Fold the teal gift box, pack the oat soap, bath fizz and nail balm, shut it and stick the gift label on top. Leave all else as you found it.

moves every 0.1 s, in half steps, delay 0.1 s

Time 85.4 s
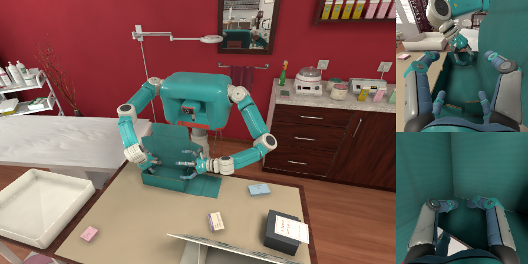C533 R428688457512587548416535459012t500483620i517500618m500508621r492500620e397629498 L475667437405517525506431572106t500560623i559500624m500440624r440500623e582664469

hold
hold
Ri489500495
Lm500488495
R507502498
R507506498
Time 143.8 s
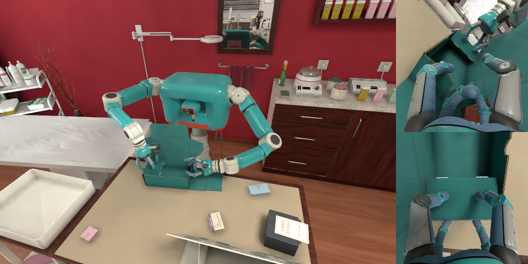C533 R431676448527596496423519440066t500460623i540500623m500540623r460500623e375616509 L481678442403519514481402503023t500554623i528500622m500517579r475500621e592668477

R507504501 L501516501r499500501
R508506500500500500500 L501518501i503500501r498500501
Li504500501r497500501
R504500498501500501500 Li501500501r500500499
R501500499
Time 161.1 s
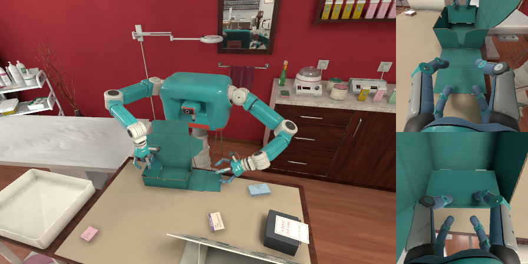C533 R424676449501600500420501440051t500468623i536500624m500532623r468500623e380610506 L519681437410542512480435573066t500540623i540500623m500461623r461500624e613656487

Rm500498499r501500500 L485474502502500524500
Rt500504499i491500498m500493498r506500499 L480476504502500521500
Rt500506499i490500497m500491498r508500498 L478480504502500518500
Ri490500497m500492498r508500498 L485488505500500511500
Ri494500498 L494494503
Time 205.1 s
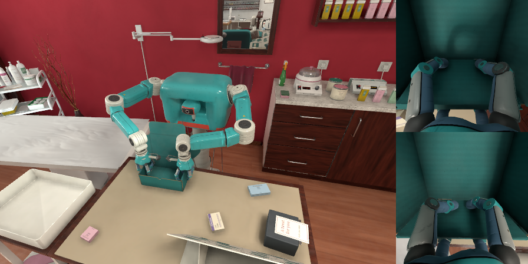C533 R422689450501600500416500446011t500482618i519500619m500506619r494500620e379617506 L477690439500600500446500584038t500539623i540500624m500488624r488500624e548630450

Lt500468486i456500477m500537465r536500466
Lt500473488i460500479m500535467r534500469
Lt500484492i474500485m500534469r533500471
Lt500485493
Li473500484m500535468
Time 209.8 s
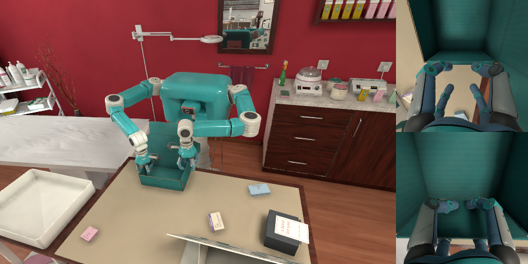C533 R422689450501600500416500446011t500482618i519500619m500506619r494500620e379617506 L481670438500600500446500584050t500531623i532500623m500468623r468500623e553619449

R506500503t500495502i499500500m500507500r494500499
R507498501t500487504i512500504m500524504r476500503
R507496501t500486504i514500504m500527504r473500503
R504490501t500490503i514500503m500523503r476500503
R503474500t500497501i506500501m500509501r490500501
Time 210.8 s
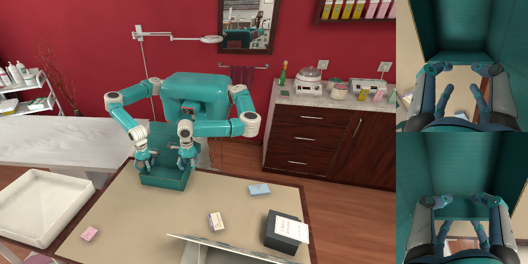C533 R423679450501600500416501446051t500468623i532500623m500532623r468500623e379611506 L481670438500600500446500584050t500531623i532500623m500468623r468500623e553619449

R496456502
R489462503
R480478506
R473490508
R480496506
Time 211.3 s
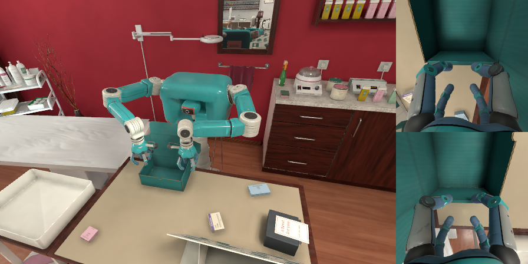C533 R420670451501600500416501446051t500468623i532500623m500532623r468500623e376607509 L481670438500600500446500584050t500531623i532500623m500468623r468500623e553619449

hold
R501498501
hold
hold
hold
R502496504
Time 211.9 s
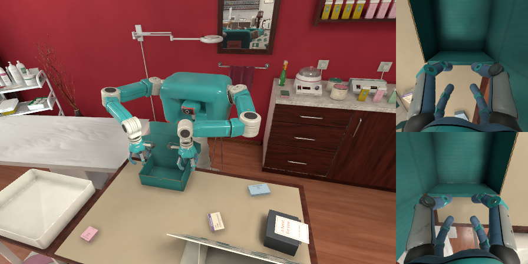C533 R419671451501600500416501446051t500468623i532500623m500532623r468500623e376607509 L481670438500600500446500584050t500531623i532500623m500468623r468500623e553619449

hold
hold
hold
R501508501
R500518503
R500520503e501506499
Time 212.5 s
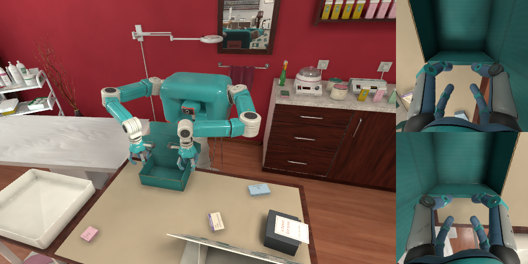C533 R419673451501600500416501446051t500468623i532500623m500532623r468500623e376608509 L481670438500600500446500584050t500531623i532500623m500468623r468500623e553619449

R500514503
R501510501
R500514503i501500501
R500514503 L500498500
hold
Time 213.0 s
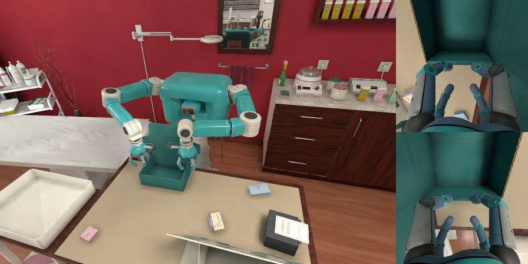C533 R419674451502600499416501446051t500468623i531500622m500532623r468500623e376609509 L481670438500600500446500584050t500531623i532500623m500468623r468500623e553619449

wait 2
R499506504i502500502
R499498504
R500492503
R500484503
R501472501i502500501
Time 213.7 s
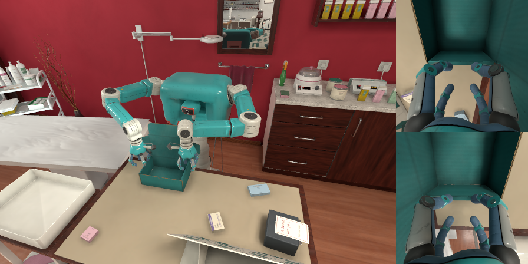C533 R419673451501600500416501446051t500468623i532500624m500532623r468500623e376608509 L481670438500600500446500584050t500531623i532500623m500468623r468500623e553619449

R501464501i500500499
R499474501i499500499
hold
hold
R501498501
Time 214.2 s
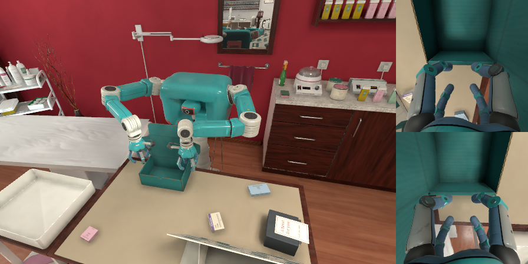C533 R419668451501600500416501446051t500468623i532500623m500532623r468500623e376606510 L481670438500600500446500584050t500531623i532500623m500468623r468500623e553619449

R501494501 L501494501
R501474501 L501474501
R500450500 L500450503
R499438501 L500438503
R500442503 L500444503
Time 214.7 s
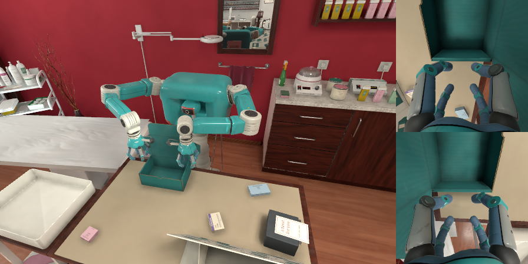C533 R419660451501600500416501446051t500468623i532500623m500532623r468500623e376602510 L481661438500600500446500584050t500531623i532500623m500468623r468500623e553615449

R501464501 L500466500
L500486500
hold
hold
B501500500
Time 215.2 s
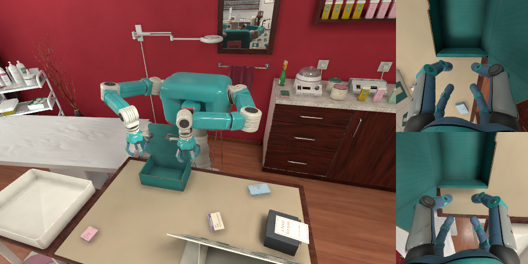C533 R419656451501600500416501446051t500468623i532500623m500532623r468500623e376600511 L481657438500600500446500584050t500531623i532500623m500468623r468500623e552612449

B510500500
B523500500
B533500500
R497502494 B533500499
B523500498
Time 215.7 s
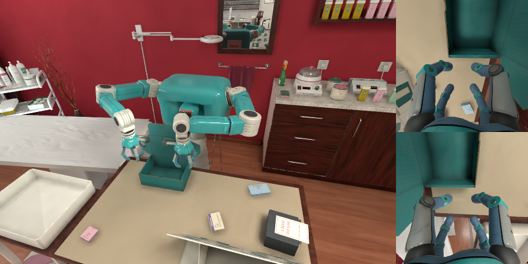C533 R415657437501600501416501446051t500468623i532500623m500532623r468500623e373600498 L477658424500600501446499584050t500531623i532500623m500468623r468500623e549612438

hold
hold
hold
hold
hold
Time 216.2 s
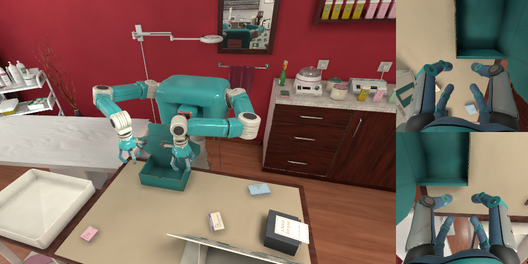C533 R414656437501600500416501446051t500468623i532500623m500532623r468500623e372600497 L476657424500600500446500584050t500531623i532500623m500468623r468500623e548612435

hold
hold
hold
hold
hold
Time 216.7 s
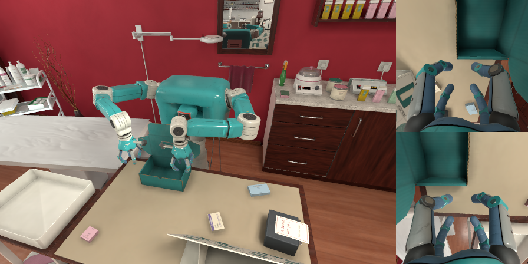C533 R414656437501600500416501446051t500468623i532500623m500532623r468500623e372600497 L476657424500600500446500584050t500531623i532500623m500468623r468500623e548612435

L528510466500490500500t500507500i506500500m500494501r494500500
L557524430500482500500t500515500i515500500m500486501r485500500
L569530414500478500500t500522500i522500500m500478500r478500500
L566528417500478500500t500521500i522500500m500478500r478500500
L565528418497478500500i515500499m500485499
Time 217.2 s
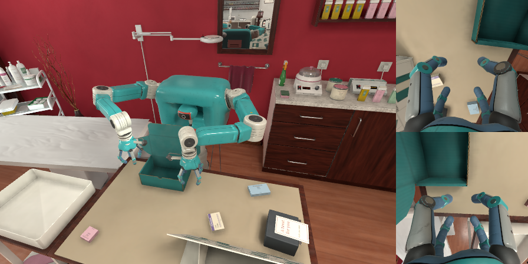C533 R414656437501600500416501446051t500468623i532500623m500532623r468500623e372600497 L489663407500600501434499575091t500553624i552500624m500448624r449500624e556615435

L569530417497478500500
L566528417500478500500
L566528417500478500500
L566528417497478500500
L563526422497480500500
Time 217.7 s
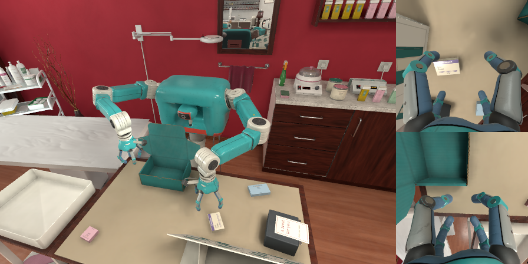C533 R414656438501600500416501446051t500468623i532500623m500532623r468500623e372600497 L509673382500600500419500558105t500559624i559500623m500441623r441500623e559619435

L538514453500488500500
hold
hold
hold
L501498501
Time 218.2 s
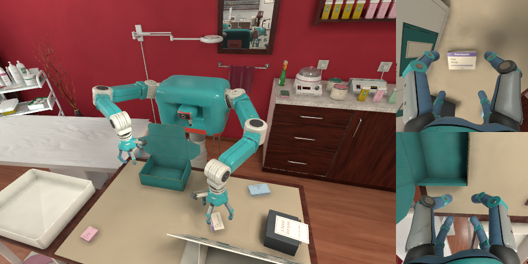C533 R414656438501600500416501446051t500468623i532500623m500532623r468500623e372600497 L512674378500600500417500556105t500559624i559500623m500441623r441500623e556620435

hold
L500520503
L497562506
L496580504
L497566503
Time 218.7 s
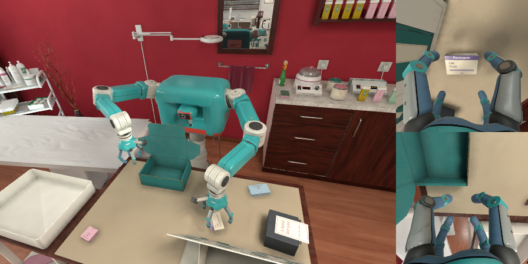C533 R414656437501600500416501446051t500468623i532500623m500532623r468500623e372600497 L512685378500600500417500556105t500559624i559500623m500441623r441500623e555626435

L500548503
L501534501
L501522501
hold
hold
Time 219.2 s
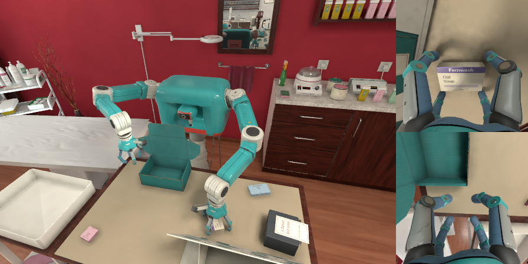C533 R414656437501600500416501446051t500468623i532500623m500532623r468500623e372600497 L512694378500600500417500556105t500559624i559500623m500441623r441500623e554630436

hold
hold
hold
hold
hold
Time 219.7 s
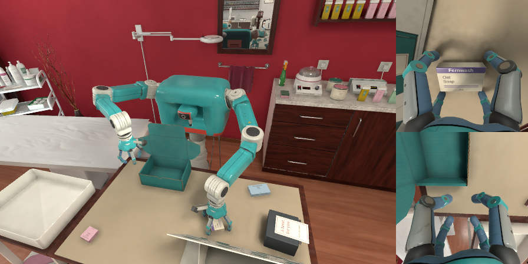C533 R414656438501600500416501446051t500468623i532500623m500532623r468500623e372600497 L512694378500600500417500556105t500559624i559500623m500441623r441500623e554630436

L500496500
hold
hold
L500496503
Lt500491500i491500500m500509500r507500500
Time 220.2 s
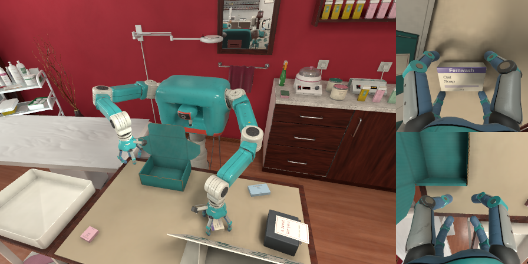C533 R414656438501600500416501446051t500468623i532500623m500532623r468500623e372600497 L511694378500600500417500556105t500559624i559500623m500441623r441500623e554630436

Lt500487500i488500500m500512500r511500500
Li488500500m500512500r511500500
Li488500500m500512500r511500499
Lt500497500i489500500m500510500r511500500
Lt500496500i495500500m500505500r505500500
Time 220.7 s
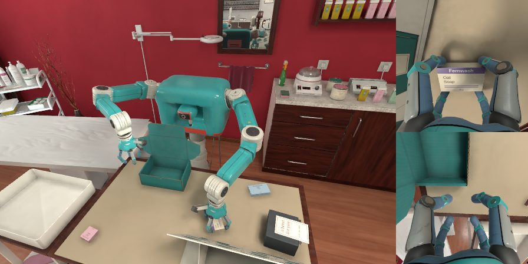C533 R414656438501600500416501446051t500468623i532500623m500532623r468500623e372600497 L511694378500600500417500556076t500546624i544500623m500456623r457500623e554630436

Lt500494500i501500500m500499500r499500500
Lt500499500i490500499m500510499r509500499
Lt500493499i479500496m500521496r520500496
Lt500486497i471500492m500529492r529500492
Li472500493m500527493r525500493
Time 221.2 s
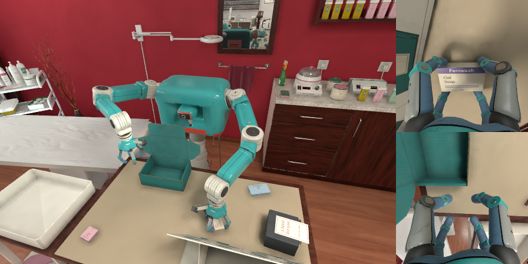C533 R414656438501600500416501446051t500468623i532500623m500532623r468500623e372600497 L512694378500600500417500556072t500544623i543500623m500459623r460500623e554630436

Lm500526493r524500494
Li473500493
hold
hold
L501466501
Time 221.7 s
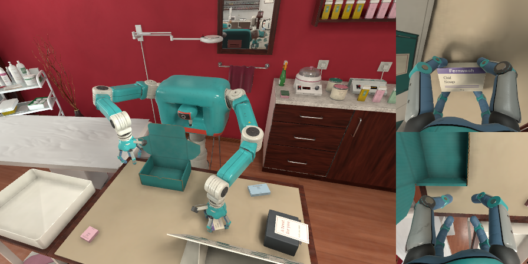C533 R414656437501600500416501446051t500468623i532500623m500532623r468500623e372600497 L511694378500600500417500556072t500544623i543500623m500459623r460500623e554630436

L500434503
L497406506
L489402515500502500500
L469426539500508500500
L448462569500512500500
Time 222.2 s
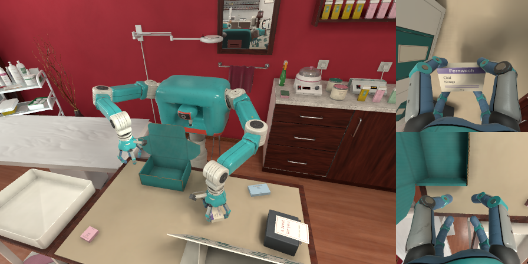C533 R414656437501600500416501446051t500468623i532500623m500532623r468500623e372600497 L508674381500600500418500558072t500544623i543500623m500459623r460500623e558620435

L435482585500516500500
L433486588500516500500m501526493
L431486586500516500500m501526493
L431488586500516500500m502526493
L433488585501516501500m502526493
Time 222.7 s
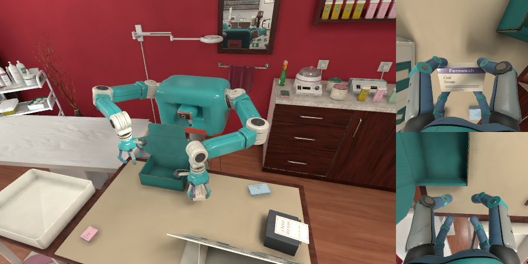C533 R414656438501600500416501446051t500468623i532500623m500532623r468500623e372600497 L489671407500600499429501570072t500544623i543500623m500459623r460500623e556619435

L434488586501516501500m502526493
L434488586500516500500m502526493
L433488585500516500500m502526493
L433488585500516500500m502526493
L431486586501516501500m502526493
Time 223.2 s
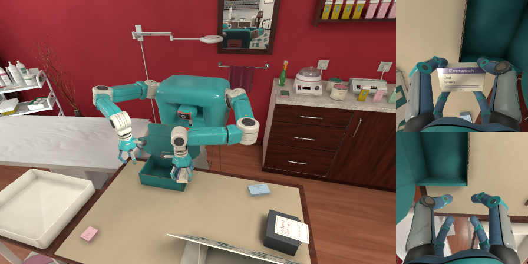C533 R414656437501600500416501446051t500468623i532500623m500532623r468500623e372600497 L472669427500600499439501579072t500544623i543500623m500459623r460500623e544618435

L433488588501516501500m502526493
L437488580500514500500m502526493
L462492550500508500500m502526493
Lm503526493
L501496501m503526493
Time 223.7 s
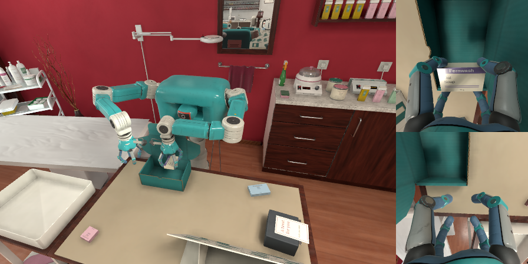C533 R414656438501600500416501446051t500468623i532500623m500532623r468500623e372600497 L460667443500600500447500585072t500544623i543500623m500459623r460500623e532618437

Lm503526493
L501502501m503526493
L501526501m503526493
L503554500m503526493
L501570501m503526493
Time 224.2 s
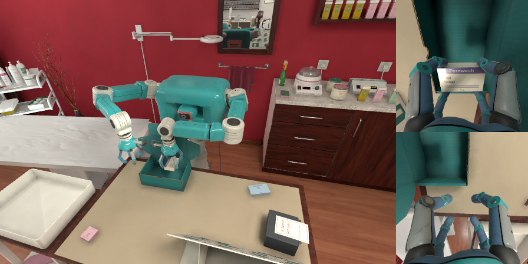C533 R414656438501600500416501446051t500468623i532500623m500532623r468500623e372600497 L460673442500600500447500585072t500544623i543500623m500459623r460500623e533621437

L500572503m503526493
L500572503m503526493
L500564503m503526493
L501546501i473501493m504526493r524501494
L501526501i473501493m504526493r524501494
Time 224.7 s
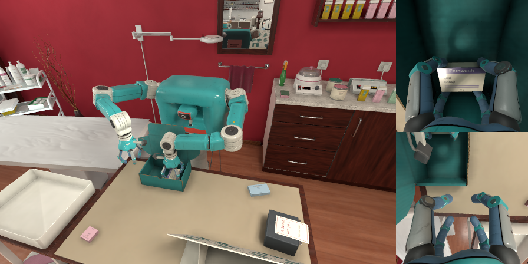C533 R414656437501600500416501446051t500468623i532500623m500532623r468500623e372600497 L460691442500600500447500585072t500544623i543500623m500459623r460500623e532631438

L500510503i473501493m504526493r524501494
Li473501493m504526493r524501494
Li473501493m504526493r524501494
Li473501493m504526493r524501494
L501498501t500490499i480501496m503520496r518501496
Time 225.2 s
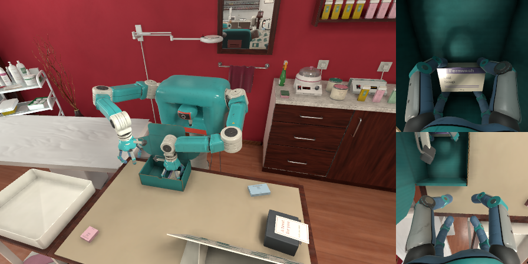C533 R414656437501600500416501446051t500468623i532500623m500532623r468500623e372600497 L460693443500600500447500585072t500544623i543500623m500459623r460500623e532632438

Lt500497499i493500499m501507499r506500499
Lt500501500i501500500m500499500r499500500
Lt500502500i502500500m500498500r498500500
Lt500503500i503500500m500497500r497500500
Lt500504500i504500500m500496500r496500500
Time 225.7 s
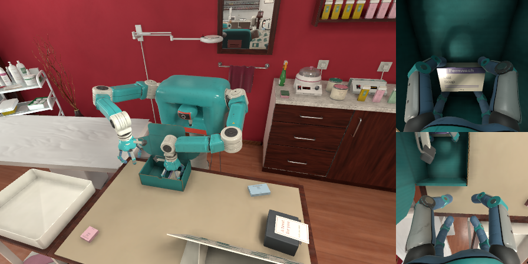C533 R414656437501600500416501446051t500468623i532500623m500532623r468500623e372600497 L460693443500600500447500585078t500547623i546500623m500456623r457500623e532632438

Lt500506500i506500500m500493500r492500500
Lt500503500i504500500
Lt500501500m500497500r496500500
Lt500499500
hold
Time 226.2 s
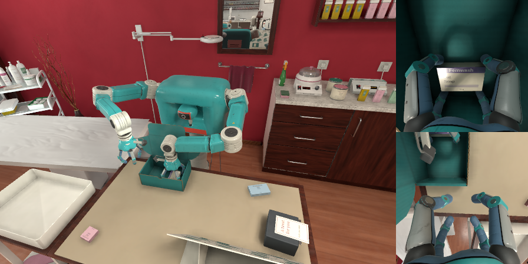C533 R414656438501600500416501446051t500468623i532500623m500532623r468500623e372600497 L460693443500600500447500585088t500551623i550500623m500450623r450500623e532632438

Lt500499500
hold
hold
L500472500
L500444500
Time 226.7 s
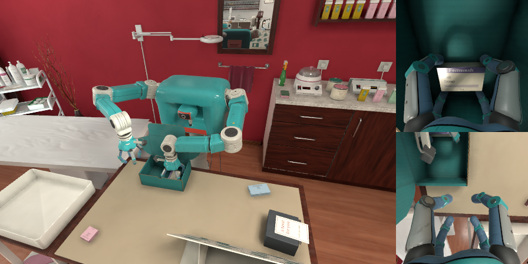C533 R414656437501600500416501446051t500468623i532500623m500532623r468500623e372600497 L460691442500600500447500585087t500551623i550500623m500450623r450500623e532631438

L501416501
L504402501500498500500
L520406496
L541424494500496500500
L572458487500494500500
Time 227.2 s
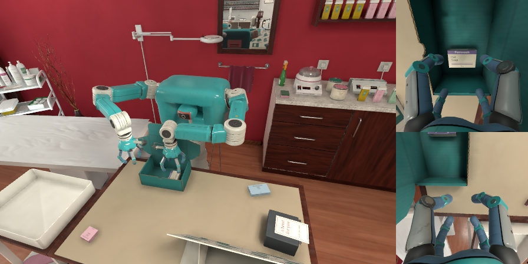C533 R414656438501600500416501446051t500468623i532500623m500532623r468500623e372600497 L466668441499600500445500584087t500551623i551500623m500450623r450500623e537619436

L596488482501492499500
L604504479501490499500
L604506479500490500500
L603504480500490500500
L605504480501490499500
